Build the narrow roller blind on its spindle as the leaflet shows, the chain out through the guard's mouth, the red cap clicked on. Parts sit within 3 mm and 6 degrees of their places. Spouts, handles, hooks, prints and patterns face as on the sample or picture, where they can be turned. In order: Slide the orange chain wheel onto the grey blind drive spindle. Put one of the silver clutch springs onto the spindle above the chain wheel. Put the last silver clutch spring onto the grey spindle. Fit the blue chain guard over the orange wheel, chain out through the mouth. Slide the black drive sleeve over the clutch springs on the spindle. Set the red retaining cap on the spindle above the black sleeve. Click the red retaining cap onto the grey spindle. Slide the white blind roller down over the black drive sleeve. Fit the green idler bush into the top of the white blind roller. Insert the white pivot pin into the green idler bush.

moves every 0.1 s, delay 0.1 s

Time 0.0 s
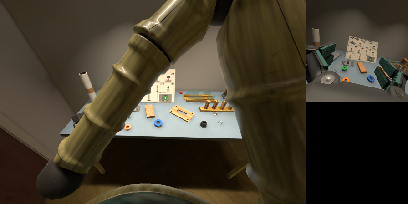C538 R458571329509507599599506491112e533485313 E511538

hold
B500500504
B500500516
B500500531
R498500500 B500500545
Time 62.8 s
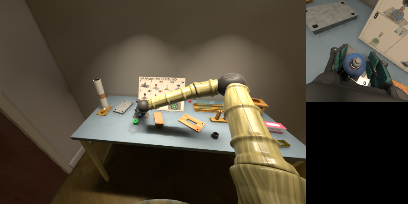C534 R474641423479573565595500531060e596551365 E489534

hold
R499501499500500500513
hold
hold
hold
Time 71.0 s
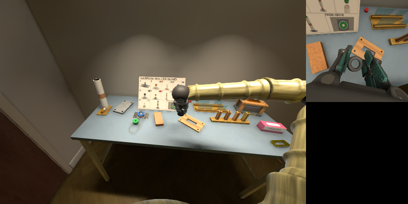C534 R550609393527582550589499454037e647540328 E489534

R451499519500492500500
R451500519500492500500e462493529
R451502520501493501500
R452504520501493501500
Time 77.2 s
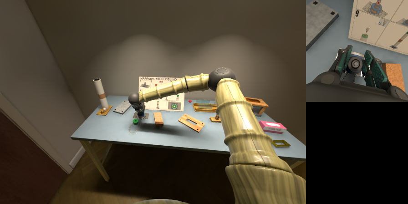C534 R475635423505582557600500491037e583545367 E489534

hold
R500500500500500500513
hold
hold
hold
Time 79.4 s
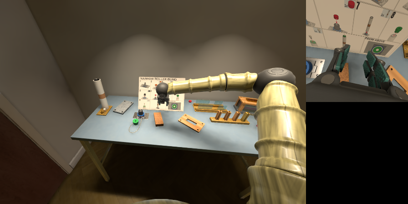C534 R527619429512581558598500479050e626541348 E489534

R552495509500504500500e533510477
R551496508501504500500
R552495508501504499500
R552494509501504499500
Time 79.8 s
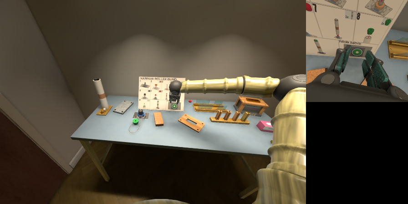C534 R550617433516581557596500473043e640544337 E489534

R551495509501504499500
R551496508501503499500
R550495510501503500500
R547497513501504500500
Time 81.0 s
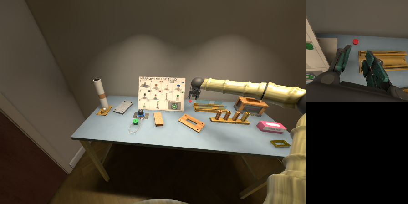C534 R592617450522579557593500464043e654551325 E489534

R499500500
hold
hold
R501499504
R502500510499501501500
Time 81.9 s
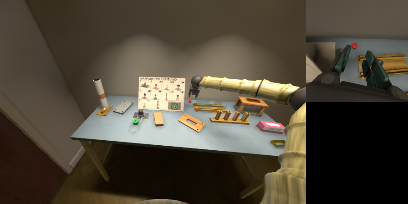C534 R595618459523581553592500461043e649550330 E489534

R508512528498502501500
R506517523
R505521518
R504524515
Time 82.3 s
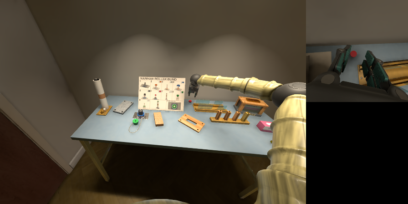C534 R598624472523584549591500458043e641552339 E489534

R503523513
R502520510
R501515507
R501508504
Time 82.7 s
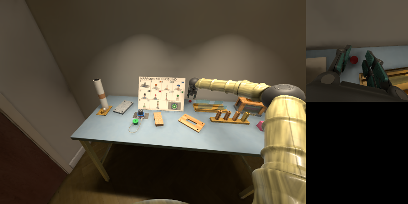C534 R600633477523584549591500458043e637556343 E489534

R500503502
R500501500
R499500500
hold
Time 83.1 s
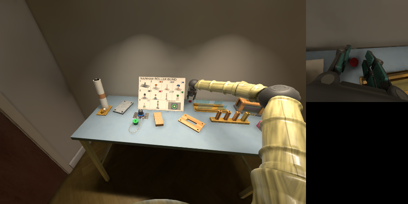C534 R600636479523584550591500458043e636557344 E489534

hold
hold
R500503500
R500507500
R500511501
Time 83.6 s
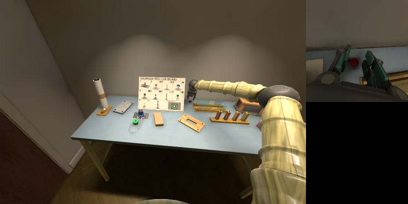C534 R601638479523584550591500458043e636557345 E489534

R500512502
R499509501
R499505500
R500503500
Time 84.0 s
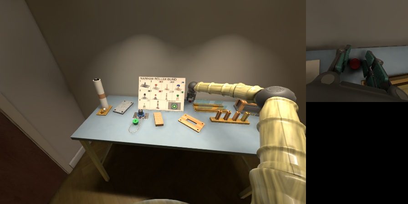C534 R601642480523584550591500458043e635559346 E489534

R500502500
hold
R499499499499500500477
hold
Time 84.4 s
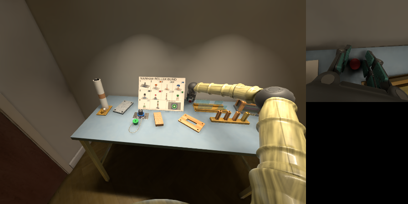C534 R601643480523584550591500458043e635560346 E489534

hold
hold
hold
hold
R499495500
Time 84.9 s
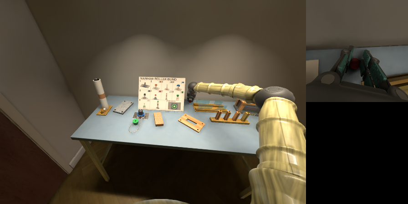C534 R601643480523584549591500458028e634560346 E489534

R499488499e503499497
R499479498
R500472497
R498467497
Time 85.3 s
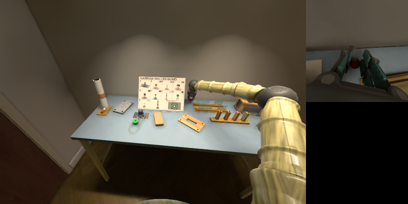C534 R601637480523584549591500458028e635558345 E489534

R497467494
R495472485500500500500
R492478474500499500500
R489484463500498500500
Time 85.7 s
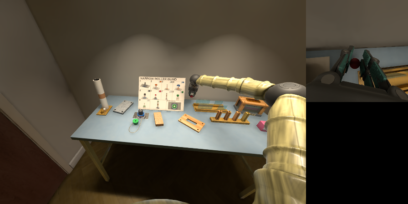C534 R599624475523584549591500458028e639553341 E489534

R485489455500498500500
R484492451500498500500
R484492451499498500500
R483493450499498500500e522504476
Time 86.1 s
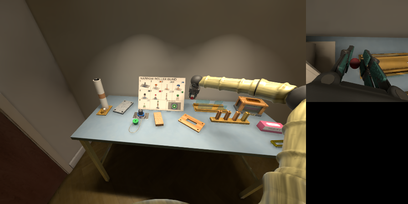C534 R593619455521583551592500462028e649550331 E489534

R481493452499498501500
R475495456499497500500
R468496460499496500500
R459498467499495500500
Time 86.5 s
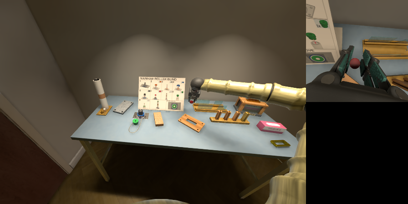C534 R584616435519583552594500465028e657551321 E489534

R454499475499494500500
R451501481500494500500
R450502484500494500500
R448501485500494500500e480492521
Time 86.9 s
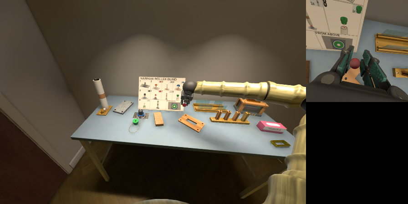C534 R564616424515583553596500474028e654548324 E489534

R448501487499494501500
R448502491499495501500
R447501495500495500500
R447500498500496500500
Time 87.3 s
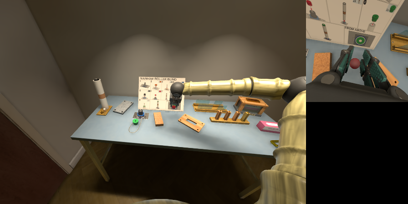C534 R541617419510584554598500481028e643543334 E489534

R447501500500497500500
R448502503500497500500e461494527
R448501504500497501500
R448501504500497501500
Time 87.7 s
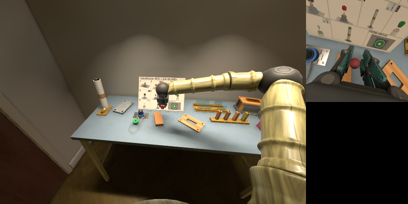C534 R518618420508584554599500486028e626538347 E489534

R448500504501497500500
R447500504501497500500
R448501504500497500500
R450502504500497501500e458502517
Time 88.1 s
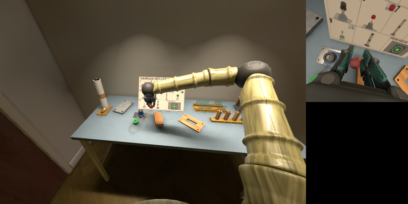C534 R498618421506584554599500490028e606536357 E489534

R454502504e462504515
R464506503500498500500e469505512
R475511501
R487511500501499501500
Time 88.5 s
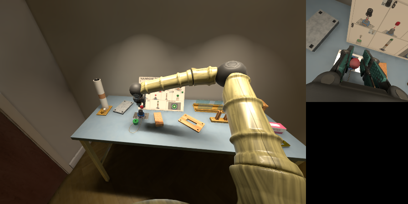C534 R477621423504584554600499493028e589537363 E489534

R496509501
R500505500
R500503500
hold
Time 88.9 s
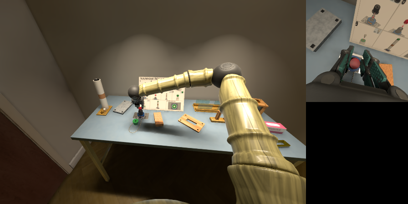C534 R475624423503584555600501494028e585539365 E489534

hold
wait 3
R500500499
R501502499
R502503499
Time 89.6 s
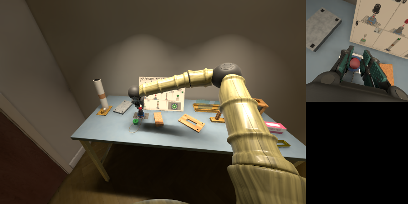C534 R475625423503584555600500494028e585539365 E489534

R501504500
R500504500
R499504500
R499504500
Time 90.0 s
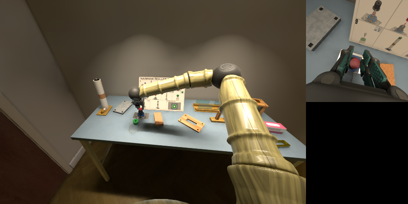C534 R475627423503584555600500494028e585540365 E489534

R500505500
hold
R500501499
R500500500
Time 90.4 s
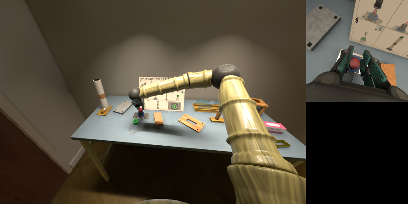C534 R475628423503584555600501494028e585541366 E489534

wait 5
R500504499
R500508499
R500512500
R500515500
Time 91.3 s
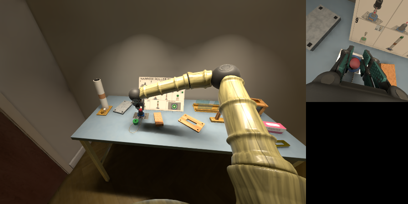C534 R475628424503583555600501494028e585541366 E489534

R500515500
R500512500499500499500
hold
hold
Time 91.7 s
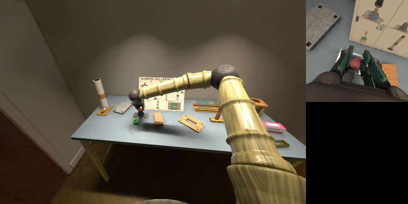C534 R475629424503583555600500494028e585542366 E489534

R500512500
R500514500
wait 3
R500515500
R500516500
hold
R500517500
hold
hold
R500508500
R500502500499500500514
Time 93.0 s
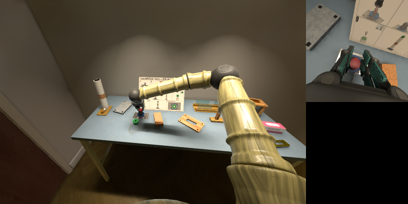C534 R475629424503583555600500494028e584542367 E489534

R500500500
hold
hold
hold
hold
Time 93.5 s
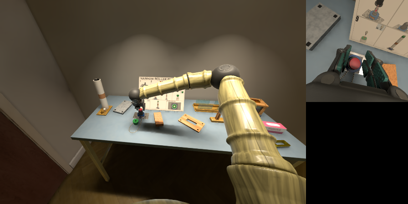C534 R475629423503584555600500494042e585541366 E489534

R500497499
R500494499
R500490500
R499488500
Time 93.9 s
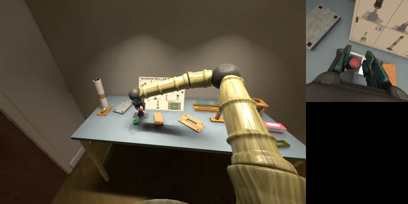C534 R475627423503584555600500494042e585541365 E489534

R499489500
R500493500
R500497500
hold
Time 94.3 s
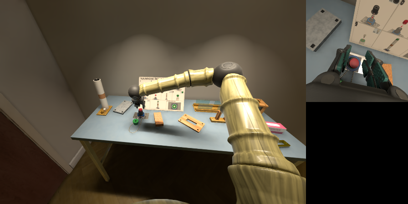C534 R475623423503584555600500494042e586538365 E489534

R500500500500500500470
hold
hold
hold
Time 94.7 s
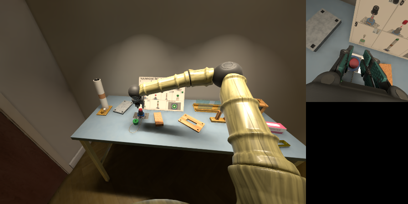C534 R475623423503584555600500494019e586538365 E489534

hold
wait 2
R499503500
R499506500
R500508500
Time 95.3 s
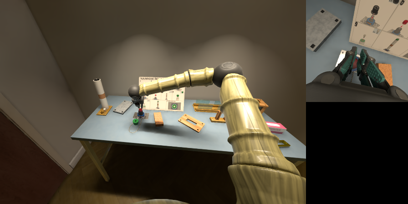C534 R475624423503584555600500494012e585539365 E489534

R500508500
R500512499
R500517500
R500521500
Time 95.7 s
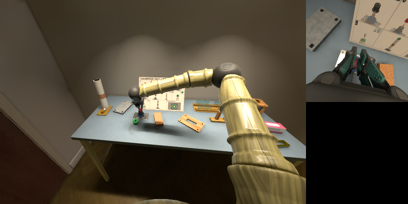C534 R475625424503583555600501494012e585540366 E489534

R500523500
R500524500
R500524500498500499500
hold
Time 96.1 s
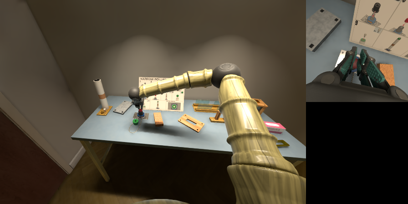C534 R475626424503583556600501494012e585540366 E489534

hold
R500521500
R500517500
R500509500
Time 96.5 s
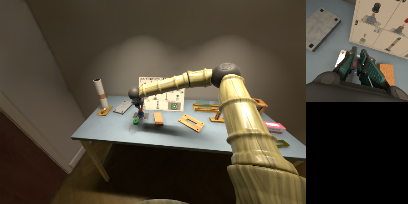C534 R475626424503583556600500494012e584540366 E489534

R500502500
R500498500
R500495500
hold
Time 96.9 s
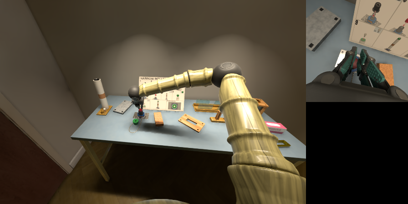C534 R475625423504584555600500494012e585539365 E489534

R499498499
hold
hold
R499495498
R498489495500499500500
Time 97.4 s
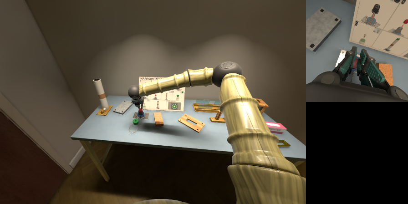C534 R475624423503584555600500494012e585538365 E489534

R493481493501498500500
R486474492501497501500e498490497
R473471495502494501500e490491499
R462471499503490501500
